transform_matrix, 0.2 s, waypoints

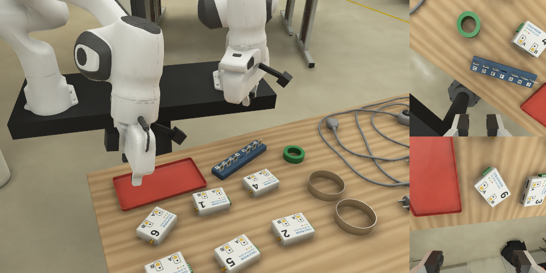R 710 -90 146, 19 -18 -96, 97 17 16, 80. L 526 227 165, 4 11 -99, 73 -68 -5, 20. Camera 1254 -74 610, -78 20 -59, 23 97 1
right matrix: -0.134 0.972 0.193 0.710 0.969 0.169 -0.182 -0.090 -0.209 0.162 -0.964 0.146; gripper: 0.080
left matrix: 0.681 0.731 0.039 0.526 0.724 -0.681 0.112 0.227 0.108 -0.048 -0.993 0.165; gripper: 0.020

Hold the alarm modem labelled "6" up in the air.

right matrix: -0.388 0.891 0.235 0.723 0.874 0.437 -0.214 -0.067 -0.293 0.123 -0.948 0.127
left matrix: 0.578 0.815 0.047 0.532 0.805 -0.579 0.131 0.219 0.134 -0.038 -0.990 0.140
